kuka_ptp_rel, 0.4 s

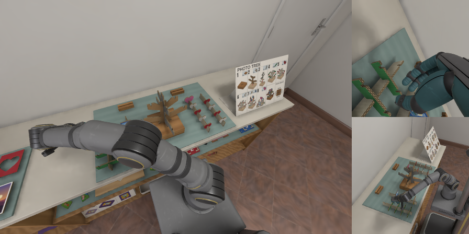R joints -55 37 0 73 -43 67 65, 443 357 139, 0 -31 -95, 100 1 0, 17, tips 13 24 104, 18 54 105, 3 54 105. Torso joints 483. Base. Head -23 51. Camera 10 130 649, 58 -25 -78, -39 -92 0

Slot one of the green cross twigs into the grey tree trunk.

PTP_REL {A1 0.07, A2 -0.10, A3 0.16, A4 0.25, A5 -0.14, A6 -0.05, A7 0.18}
GRIP(17.3)
SET_torso({t1 -33.7})
